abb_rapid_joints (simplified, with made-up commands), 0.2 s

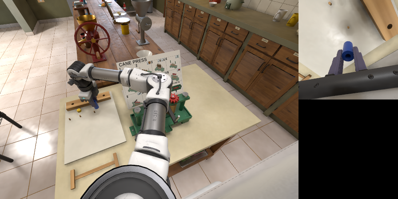R joints 37 88 -91 92 -94 88 -10, 791 82 127, 3 0 -100, 90 -43 3, 23. Torso joints 676. Base. Head -22 49. Camera 242 -29 685, 61 -25 -75, -37 -93 0
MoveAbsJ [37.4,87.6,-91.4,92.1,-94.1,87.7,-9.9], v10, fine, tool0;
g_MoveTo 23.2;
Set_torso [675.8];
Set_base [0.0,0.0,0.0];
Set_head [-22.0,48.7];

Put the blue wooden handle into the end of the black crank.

MoveAbsJ [44.8,90.7,-89.0,101.2,-91.8,90.0,-11.2], v300, fine, tool0;
g_MoveTo 0.4;
Set_base [0.0,-0.1,0.0];
